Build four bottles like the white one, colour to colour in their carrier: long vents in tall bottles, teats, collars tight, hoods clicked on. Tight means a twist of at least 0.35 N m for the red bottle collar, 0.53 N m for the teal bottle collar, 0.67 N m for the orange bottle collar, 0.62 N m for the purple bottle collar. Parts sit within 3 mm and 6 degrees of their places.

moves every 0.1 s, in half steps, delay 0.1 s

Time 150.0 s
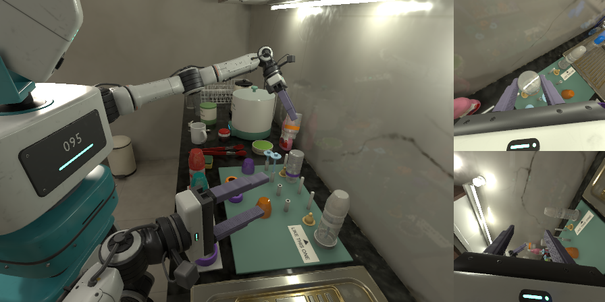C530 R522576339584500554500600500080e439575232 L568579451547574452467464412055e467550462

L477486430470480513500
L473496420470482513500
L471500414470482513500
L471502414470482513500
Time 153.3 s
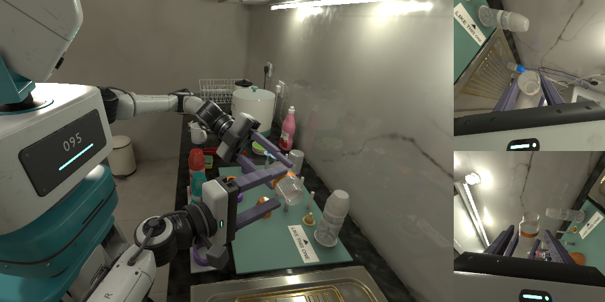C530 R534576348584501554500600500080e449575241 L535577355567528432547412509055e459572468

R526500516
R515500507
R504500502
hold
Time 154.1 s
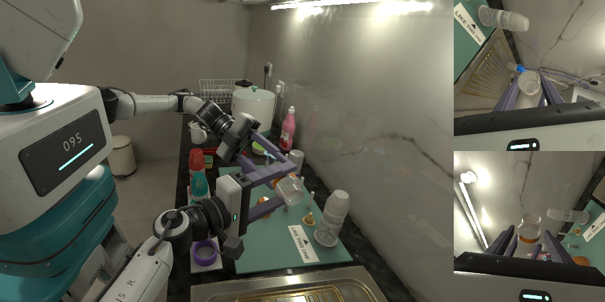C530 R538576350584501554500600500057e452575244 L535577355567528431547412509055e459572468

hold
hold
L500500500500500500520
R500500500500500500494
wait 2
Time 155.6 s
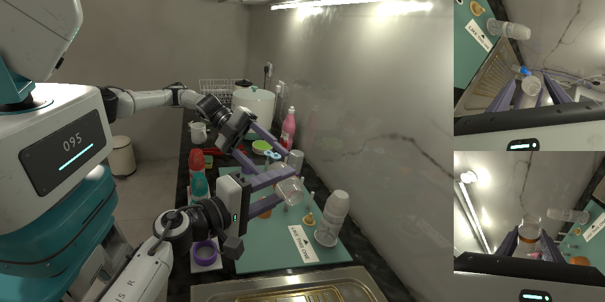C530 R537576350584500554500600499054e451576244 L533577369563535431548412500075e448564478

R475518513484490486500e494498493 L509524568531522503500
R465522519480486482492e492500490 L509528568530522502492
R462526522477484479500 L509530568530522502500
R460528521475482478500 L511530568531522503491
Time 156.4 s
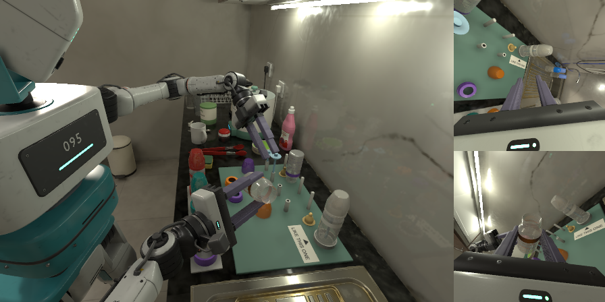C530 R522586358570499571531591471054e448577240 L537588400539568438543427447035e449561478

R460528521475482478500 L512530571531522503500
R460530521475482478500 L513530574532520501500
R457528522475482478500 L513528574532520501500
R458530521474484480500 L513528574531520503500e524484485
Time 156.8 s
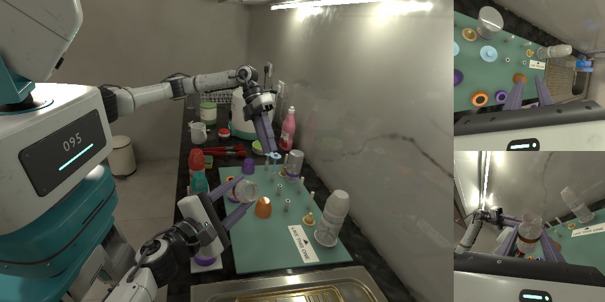C530 R513592363560503580550577459054e447577240 L540595416528582450533443425030e454559475

R461530519474484480500 L513528574531520503500
R460530521475482478500 L514526576531522503500
R458530520475482478500 L514526576531522503500
R458530520475484478500 L515526575532520501500
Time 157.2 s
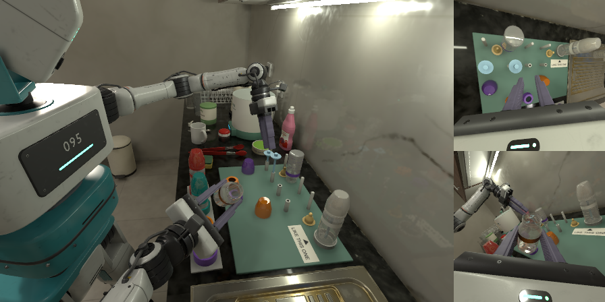C530 R504599367551510586567558454054e449573240 L543601432519592467520463409030e460557470

R459530519474484480500 L515526575532520501500
R459532519474482480500 L515526575530520502500
R459532519475482478500 L514528570530520502500
R461532518475484478500e529446528 L512530560530520502500
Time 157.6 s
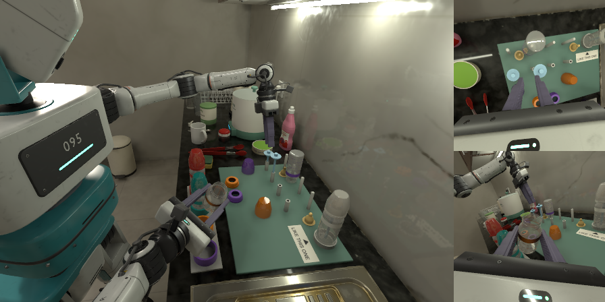C530 R495606372542519589581537454054e453566243 L546607449514598486505485401030e464555465

R464532517474484480500e531444538 L507526538523514502500
R467536514472484479500 L503522517515508500500
R476542509474482480500 L500514504
R489546504476484480500
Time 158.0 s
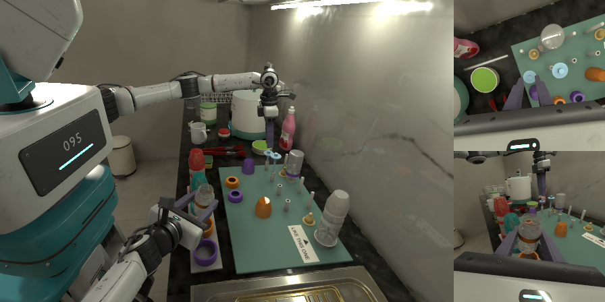C530 R487614375535530589591513460054e459555251 L548612456512599499496500400030e465556464

R497540501482488485500 L500500500500500500500
R498530499491494491500
R498516499495498496500
hold
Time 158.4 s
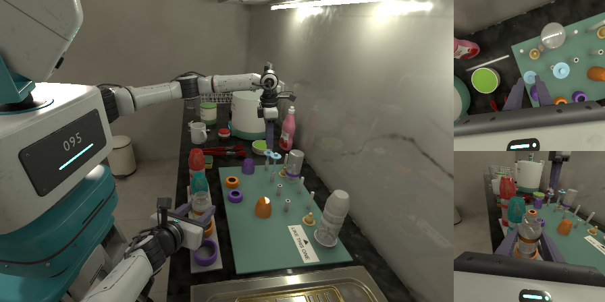C530 R486622375531537587594500466054e461554254 L548612456512599500496500400030e465556464

hold
R501504498502500501500 L501514498
R502510496 L502528496
R502512496 L502534496
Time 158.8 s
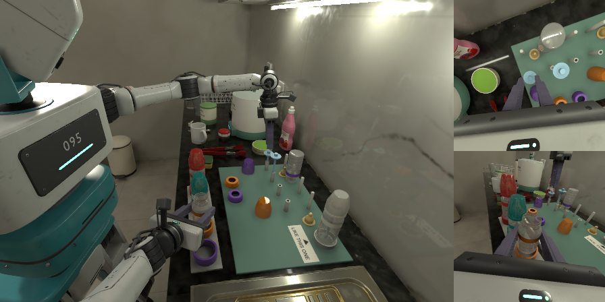C530 R486623375532537587594500466054e461556254 L548614455512599500496500400030e465557464

R501512498 L501530498
R500510500 L499518502
R500512500 L499506502
R502520501 L500500500
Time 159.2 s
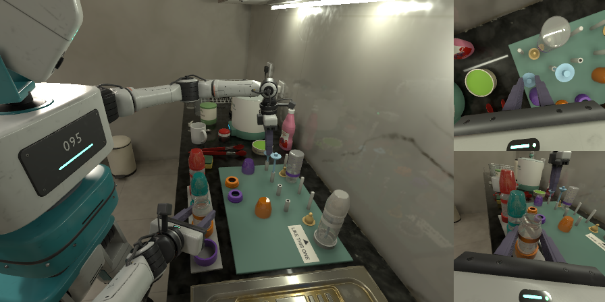C530 R486625375531537588594500466054e461559253 L548619455512599500496500400030e465559464

R502526501
R500526500
R500522500
R500512500
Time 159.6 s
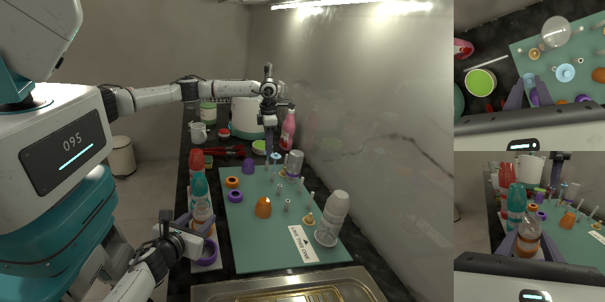C530 R486630375532537588594500466054e460564254 L548619455512599500496500400030e465559464

hold
R500502500499500502500
L500500500500500500479
hold
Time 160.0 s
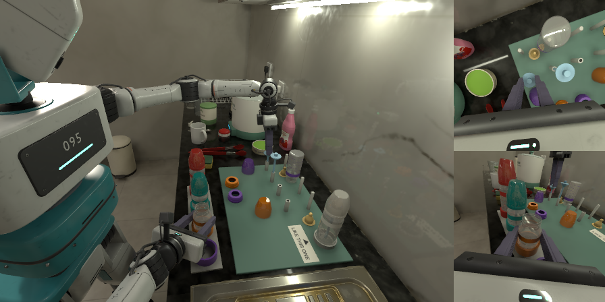C530 R487631375531537588594501466054e460565254 L548619455512599500496500400030e465559464

hold
hold
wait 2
L500498500
L500484500
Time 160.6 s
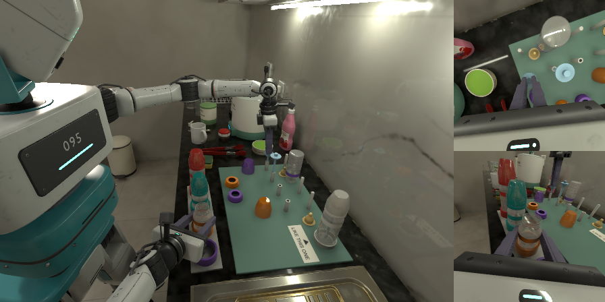C530 R487631375531537588594501466054e460565253 L548619455512599500496500400013e465558464

L500464500
L500440500
L498426495
L480432471500504500500
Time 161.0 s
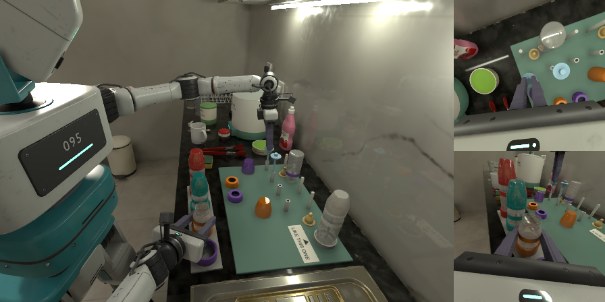C530 R487631375531537588594501466054e460565253 L548610455512599499496500400013e466554464

L460450447
L446470430500504500500
L438482417499506502500
L435488411
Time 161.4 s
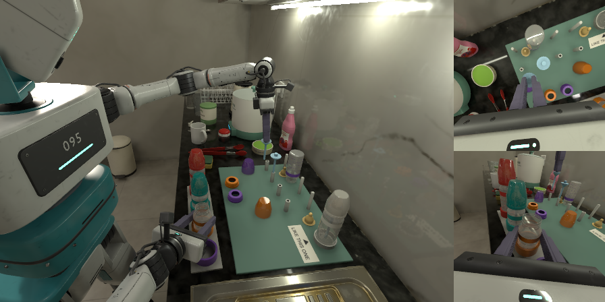C530 R487631375531537588594501466054e460565253 L539600443513599500493501400013e461553468

L435488411498504504500
L435488411498506504500e494490504
L435488411499506502500e501488498
L435488411499504502500
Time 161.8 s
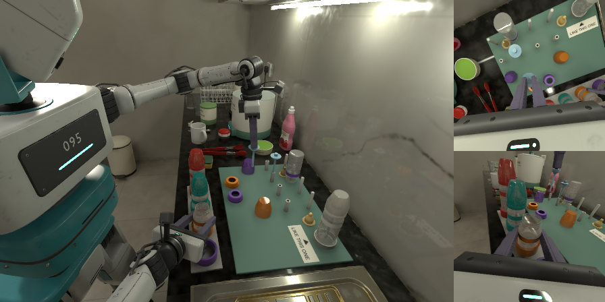C530 R487631375531537588594501466054e460565253 L524597424513599500489501401013e460551469

L435488411497504501500
L435486411497506501500
L435486411498506504500
L436488412499506502500
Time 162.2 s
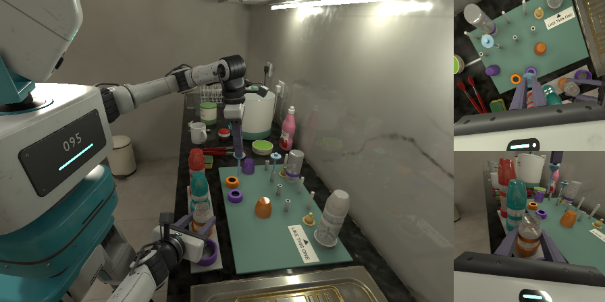C530 R487631375531537588594501466054e460565253 L510593405513599499485501401013e464549465

L436488412
L434486413499504502500e533476456
L436486412499506502500e528456451
L437490415499506502500e527454444
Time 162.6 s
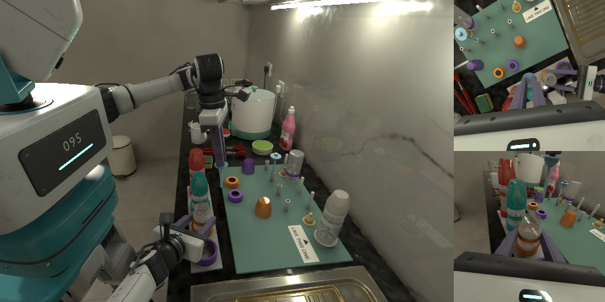C530 R487631375531537588594501466054e460565253 L495590386513599499482501402013e471543455

L441500421499504502500
L465538451497504501500
L490574484
L500588500
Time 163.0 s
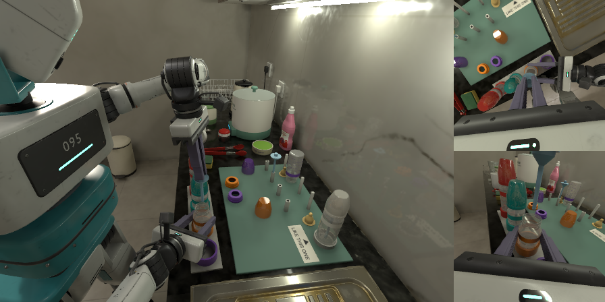C530 R486631375531537588594501466054e460565254 L485595372512599498478501402013e475543448

L500586500
L500568500
L502544501
L502522501
